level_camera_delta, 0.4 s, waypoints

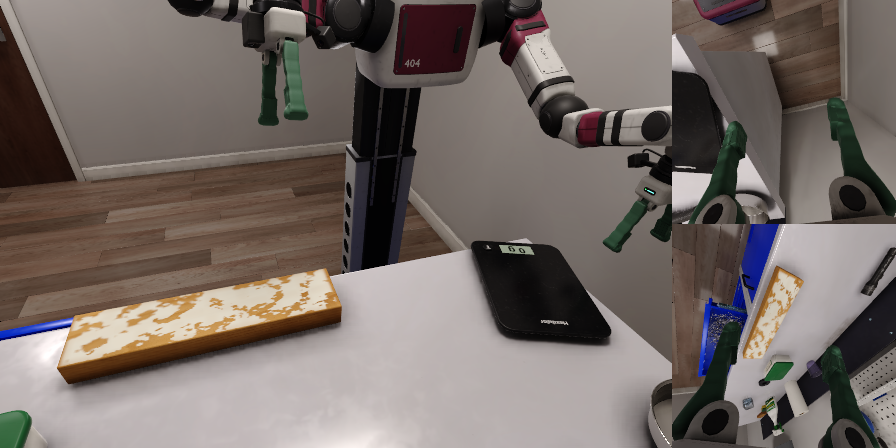R -73 178 506, 2 91 -42, 45 -38 -81, 100. L 554 397 524, 0 100 0, 96 0 29, 100. Camera 467, 1 59 81, 100 -2 0

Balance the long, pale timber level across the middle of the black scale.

R452510428487591463500 L500500500500500500500
